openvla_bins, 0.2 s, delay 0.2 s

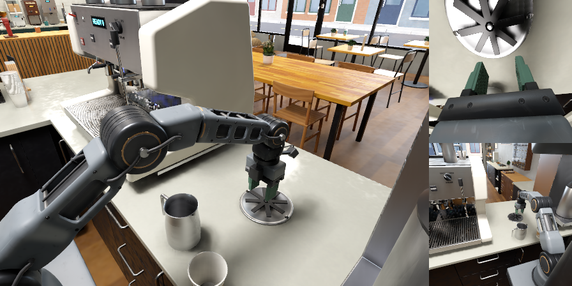R 137 132 723, -1 87 50, 66 38 -65, 50. Camera 578, 0 -86 -50

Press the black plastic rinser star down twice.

129 130 131 128 128 128 135
